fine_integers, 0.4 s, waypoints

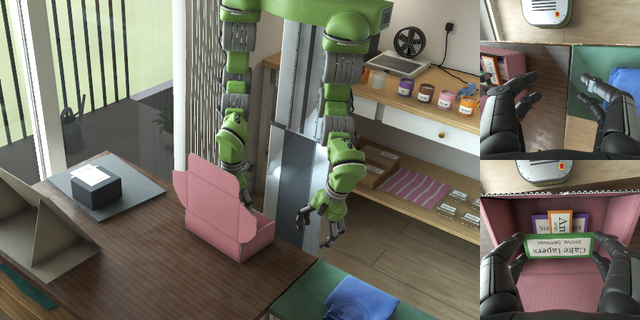R 457 87 972, -1 -1 -100, 8 100 -1, 103, tips 18 -62 148, 18 58 147, -18 58 147, -18 -61 147. L 419 362 1012, 0 -26 -97, -1 97 -26, 60, tips 18 38 146, 18 -38 147, -18 -37 147, -18 37 146. Base. Camera 1545 926 1968, -69 -51 -51, -62 78 5
45702,8681,97197,-1252,-31302,98,10346,1826,-6170,14809,1842,5776,14711,-1842,5813,14744,-1842,-6084,14696,41947,36244,101227,87,-31137,4053,5984,1814,3807,14633,1842,-3777,14667,-1842,-3741,14684,-1842,3745,14648,0,0,0

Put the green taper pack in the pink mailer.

45790,8903,93229,-1240,-31381,-49,8839,1828,-5001,14918,1842,3475,14809,-1842,3768,14847,-1842,-3289,14795,41932,36202,101235,84,-31133,4063,6029,1814,3823,14634,1842,-3811,14670,-1842,-3775,14688,-1842,3813,14648,-5,3,1
